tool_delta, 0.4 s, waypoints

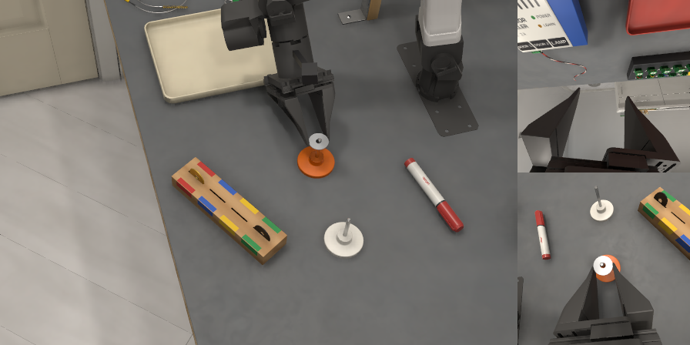R 130 1048 751, 23 76 -61, -94 2 -33, 29. L 273 985 259, -65 74 -16, 3 -18 -98, 75. Camera 1106, 3 84 55, 100 -4 0

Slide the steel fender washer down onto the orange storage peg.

R489499514499499500498 L500500500
